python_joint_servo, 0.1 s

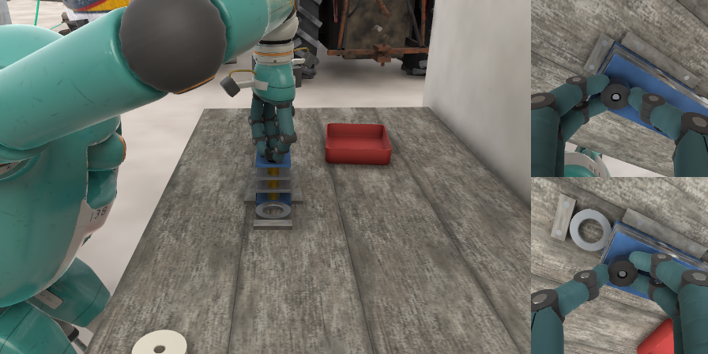R joints 137 56 -82 106 113 -88 -39, 452 -49 95, -1 4 -100, -48 88 4, 15, tips 0 -16 144, 12 17 146, -12 16 145. L joints 140 60 -85 109 -65 86 17, 450 70 95, -1 -4 -100, 49 -87 3, 15, tips 0 15 143, 12 -17 145, -12 -17 145. Torso joints 341. Base. Camera 476 -784 385, -5 91 -42, 100 4 -2
right.servo_j([2.393, 0.984, -1.423, 1.858, 1.974, -1.531, -0.681])
right.gripper.move(0.015)
right.move_thumb(0.000, -0.016, 0.144)
right.move_index(0.012, 0.017, 0.146)
right.move_middle(-0.012, 0.016, 0.145)
left.servo_j([2.435, 1.053, -1.491, 1.900, -1.135, 1.496, 0.289])
left.gripper.move(0.015)
left.move_thumb(0.000, 0.015, 0.143)
left.move_index(0.012, -0.017, 0.145)
left.move_middle(-0.012, -0.017, 0.145)
torso.move(0.341)
base.move(0.000, 0.000, 0.000)

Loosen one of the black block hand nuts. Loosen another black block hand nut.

right.servo_j([2.349, 0.977, -1.364, 1.854, 1.951, -1.565, -1.149])
right.gripper.move(0.000)
right.move_thumb(0.000, 0.018, 0.122)
right.move_index(0.012, -0.012, 0.131)
right.move_middle(-0.012, -0.012, 0.132)
left.servo_j([2.483, 1.057, -1.554, 1.899, -1.110, 1.463, 0.743])
left.gripper.move(0.001)
left.move_thumb(0.000, -0.017, 0.123)
left.move_index(0.012, 0.011, 0.132)
left.move_middle(-0.012, 0.011, 0.132)
